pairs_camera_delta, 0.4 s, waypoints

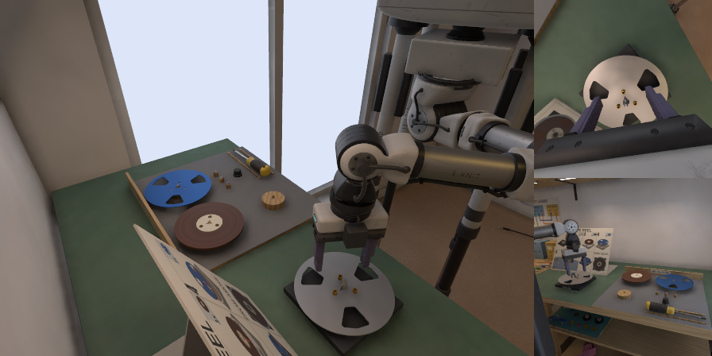R 136 150 572, 2 84 55, 100 -6 7, 76. Camera 520, -1 -84 -55

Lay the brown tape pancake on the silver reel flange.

position x=-86 y=-37 z=+35 rotation rx=+2.9 ry=-23.7 rz=-6.1 grip=-9
